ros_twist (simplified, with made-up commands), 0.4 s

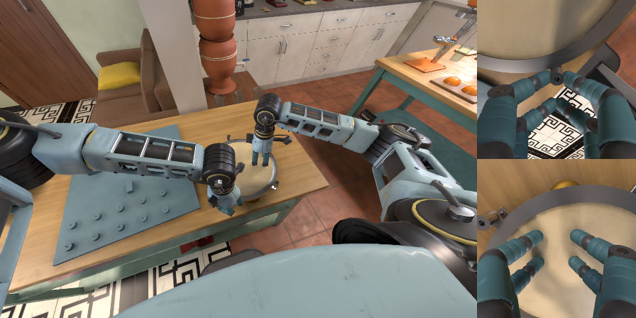R 432 -204 58, 0 0 -100, -92 40 0, 29, tips 18 -22 131, 19 23 131, -19 23 130, -19 -23 131. L 298 -37 63, 0 1 -100, -79 -61 0, 8, tips 18 13 129, 19 -12 130, -19 -5 130, -19 5 130. Base. Head -18 54. Camera 121 -23 549, 55 -18 -81, -30 -95 0

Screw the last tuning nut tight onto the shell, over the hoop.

right_twist: {linear: {x: 0.000, y: 0.000, z: 0.000}, angular: {x: 0.00, y: 0.00, z: 0.00}}
right_gripper: {position: 0.028}
right_thumb: {thumb_x: 0.004, thumb_y: -0.003, thumb_z: 0.002}
right_index: {index_x: 0.000, index_y: 0.000, index_z: 0.000}
right_middle: {middle_x: 0.000, middle_y: 0.000, middle_z: 0.000}
right_ring: {ring_x: 0.000, ring_y: 0.000, ring_z: 0.000}
left_twist: {linear: {x: 0.009, y: 0.004, z: 0.002}, angular: {x: 0.00, y: 0.00, z: -0.50}}
left_gripper: {position: 0.000}
left_thumb: {thumb_x: 0.000, thumb_y: 0.000, thumb_z: 0.000}
left_index: {index_x: 0.000, index_y: 0.000, index_z: 0.000}
left_middle: {middle_x: 0.000, middle_y: 0.000, middle_z: 0.000}
left_ring: {ring_x: 0.000, ring_y: 0.000, ring_z: 0.000}
cmd_vel: {linear: {x: 0.000, y: 0.000}, angular: {z: 0.000}}
head: {pan: 0.00, tilt: 0.00}
